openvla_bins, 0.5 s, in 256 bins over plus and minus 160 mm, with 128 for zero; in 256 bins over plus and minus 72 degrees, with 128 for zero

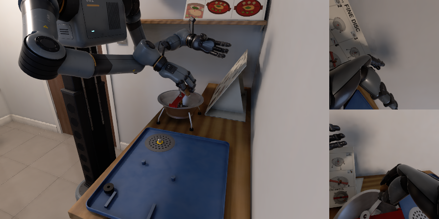R 97 -94 796, 46 56 69, 67 28 -68, 18, tips 17 30 123, 25 63 123, 6 66 125, -14 43 56. L 206 -278 791, 8 29 -95, -91 -36 -19, 96, tips 17 13 122, 29 -106 123, 6 -107 125, -18 -107 121. Base. Camera 467, -1 -89 -45

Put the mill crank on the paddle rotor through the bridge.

128 136 132 128 128 128 8 128 128 128 128 128 128 128 128 128 128 128 128 128 128 128 128 128 128 255 128 128 128 128 128 128 128 128 128 128 128 128 128 128 128
